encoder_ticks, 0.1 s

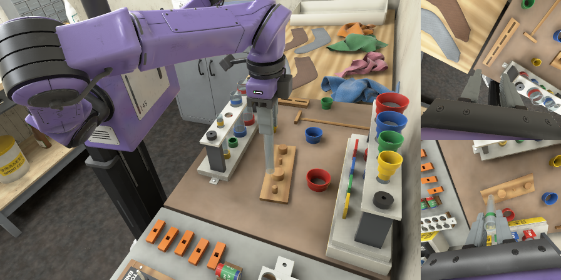R joints 139 29 53 98 -22 -94 87, 487 -125 216, 0 -1 -100, 14 99 -1, 21. L joints 127 74 77 116 -21 -135 -73, 410 317 236, -1 1 -100, 22 -98 -1, 37. Torso joints 720. Base. Camera 579 -599 583, -35 70 -63, 93 32 -16
3629,2376,2647,3164,1802,980,3036,21,3491,2889,2925,3369,1813,515,1214,37,720,0,0,2048

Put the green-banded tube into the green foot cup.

3690,2334,2684,3195,1879,958,3106,15,3491,2889,2925,3370,1813,515,1213,37,720,0,0,2048
